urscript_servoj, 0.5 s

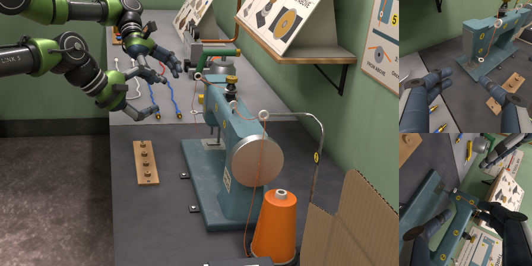R joints -42 -7 93 -29 -56 6, 512 74 189, 83 49 -27, -2 51 86, 48, tips 0 -33 145, 12 32 146, -12 32 146. L joints 27 10 72 59 -105 2, 572 246 176, 66 -52 -53, -65 -75 -7, 47, tips 0 33 146, 12 -31 146, -12 -32 147. Torso joints 804. Base. Camera 413 -1010 618, 18 88 -44, 98 -17 5
servoj([-0.7388, -0.1251, 1.6316, -0.5144, -0.9784, 0.1129]) # right
rq_move(157) # right
set_thumb([0.000, -0.033, 0.145]) # right
set_index([0.012, 0.032, 0.146]) # right
set_middle([-0.012, 0.032, 0.146]) # right
servoj([0.4658, 0.1725, 1.2649, 1.0371, -1.8291, 0.0379]) # left
rq_move(159) # left
set_thumb([0.000, 0.033, 0.146]) # left
set_index([0.012, -0.031, 0.146]) # left
set_middle([-0.012, -0.032, 0.147]) # left
set_torso([0.804])
set_base([0.000, 0.000, 0.0000])

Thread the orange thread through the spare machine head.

servoj([-0.7317, -0.2180, 1.7955, -0.3574, -1.0482, 0.0980]) # right
rq_move(153) # right
set_thumb([0.000, -0.034, 0.145]) # right
set_index([0.012, 0.033, 0.146]) # right
set_middle([-0.012, 0.033, 0.146]) # right
servoj([0.5042, 0.1679, 1.3384, 1.0388, -1.9087, 0.0804]) # left
rq_move(155) # left
set_index([0.012, -0.032, 0.146]) # left
set_middle([-0.012, -0.033, 0.147]) # left
